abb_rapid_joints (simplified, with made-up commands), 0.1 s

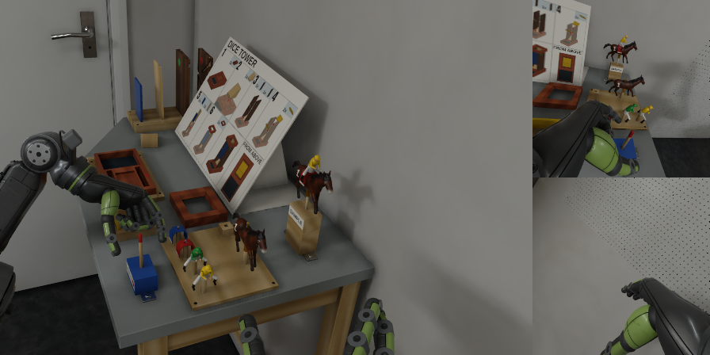R joints 52 21 -35 137 12 -56 119, 413 26 309, 23 96 14, 90 -26 34, 96, tips 15 -12 123, 21 106 124, 4 106 125, -13 107 122, -28 104 102. L joints -32 39 86 126 103 -94 41, 236 433 83, 31 -70 -64, -89 -45 7, 47, tips 15 -4 125, 15 -88 125, 6 -43 74, -10 -41 66, -21 -39 60. Torso joints 281. Camera 291 -293 655, 18 84 -51, 98 -15 10
T_ROB_R: MoveAbsJ [51.7,20.6,-35.0,137.3,12.1,-55.7,118.9], v10, fine, tool0;
T_ROB_R: g_MoveTo 96.0;
T_ROB_R: Set_thumb [14.9,-12.0,123.1];
T_ROB_R: Set_index [21.1,105.6,124.2];
T_ROB_R: Set_middle [3.9,106.3,125.3];
T_ROB_R: Set_ring [-12.6,106.7,121.6];
T_ROB_R: Set_little [-28.2,104.3,102.2];
T_ROB_L: MoveAbsJ [-32.2,38.9,86.0,125.9,103.1,-94.3,40.6], v10, fine, tool0;
T_ROB_L: g_MoveTo 46.9;
T_ROB_L: Set_thumb [15.4,-4.0,125.3];
T_ROB_L: Set_index [15.2,-88.3,125.3];
T_ROB_L: Set_middle [6.4,-43.4,74.2];
T_ROB_L: Set_ring [-9.5,-40.6,66.3];
T_ROB_L: Set_little [-21.4,-39.2,59.7];
Set_torso [281.0];

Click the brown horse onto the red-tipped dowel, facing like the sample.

T_ROB_L: MoveAbsJ [-32.4,44.8,87.1,121.0,103.7,-95.5,39.9], v300, fine, tool0;
T_ROB_L: g_MoveTo 37.6;
T_ROB_L: Set_thumb [15.3,-10.8,124.4];
T_ROB_L: Set_index [15.2,-76.4,125.3];
T_ROB_L: Set_middle [6.4,-43.0,73.4];
T_ROB_L: Set_ring [-9.5,-40.6,66.4];
T_ROB_L: Set_little [-21.1,-39.1,59.4];
